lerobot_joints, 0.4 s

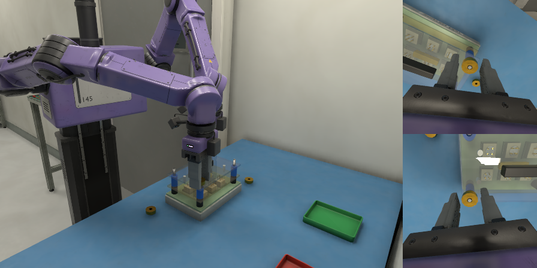R joints 107 -8 52 49 -23 -88 52, 594 33 110, 0 0 -100, -33 94 0, 39. L joints 148 0 12 108 2 -47 56, 478 172 107, 0 0 -100, -43 90 0, 39. Torso joints 689. Base. Camera 1050 -369 457, -70 62 -35, 66 75 1
{"right_j1.pos": 107.2, "right_j2.pos": -8.2, "right_j3.pos": 52.0, "right_j4.pos": 48.7, "right_j5.pos": -23.2, "right_j6.pos": -88.2, "right_j7.pos": 51.5, "right_grip.pos": 42, "left_j1.pos": 147.5, "left_j2.pos": -0.1, "left_j3.pos": 11.9, "left_j4.pos": 108.3, "left_j5.pos": 2.4, "left_j6.pos": -46.9, "left_j7.pos": 55.6, "left_grip.pos": 42, "t1.pos": 688.9, "forward.pos": 0.0, "left.pos": 0.0, "turn_left.pos": 0.0}

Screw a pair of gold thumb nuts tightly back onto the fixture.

{"right_j1.pos": 103.5, "right_j2.pos": -6.0, "right_j3.pos": 60.2, "right_j4.pos": 48.3, "right_j5.pos": -31.0, "right_j6.pos": -92.3, "right_j7.pos": 9.3, "right_grip.pos": 0, "left_j1.pos": 148.9, "left_j2.pos": -10.0, "left_j3.pos": 6.0, "left_j4.pos": 108.1, "left_j5.pos": 20.5, "left_j6.pos": -46.9, "left_j7.pos": 87.6, "left_grip.pos": 1, "t1.pos": 689.8, "forward.pos": 0.0, "left.pos": 0.0, "turn_left.pos": 0.0}
